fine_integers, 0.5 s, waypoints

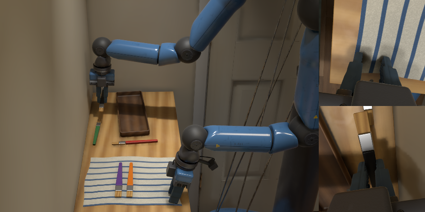R 561 -405 67, 5 -1 -100, 98 -19 6, 15. L 419 147 16, 24 -5 -97, -23 -97 0, 30. Base. Camera 727 1160 978, -21 -83 -52, -97 24 1
56103,-40547,6715,23899,19707,546,1528,41878,14660,1641,30719,-3528,3838,3039,0,0,0

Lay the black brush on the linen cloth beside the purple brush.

56391,-20327,6765,24241,19667,344,0,41855,14702,1443,30723,-3526,3809,3044,15,-4,0
